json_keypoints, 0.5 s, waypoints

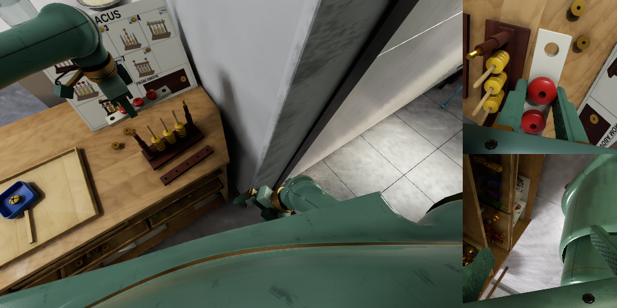R 238 -107 676, 9 56 -82, -63 -61 -48, 110. L 548 168 905, 0 0 -100, 91 42 0, 29. Camera 139 -16 1323, 44 -11 -89, -25 -97 0
{"right": {"points": [227.5, -174.6, 775.1, 278.8, -67.5, 707.8, 196.9, -146.7, 645.0]}, "left": {"points": [548.3, 168.1, 1025.1, 570.8, 177.8, 905.1, 526.1, 157.4, 905.1]}}

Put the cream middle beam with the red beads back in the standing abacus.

{"right": {"points": [227.4, -174.6, 775.2, 278.8, -67.6, 707.8, 196.9, -146.7, 645.1]}, "left": {"points": [526.8, 152.6, 1054.7, 544.5, 160.1, 934.6, 508.7, 143.8, 934.8]}}
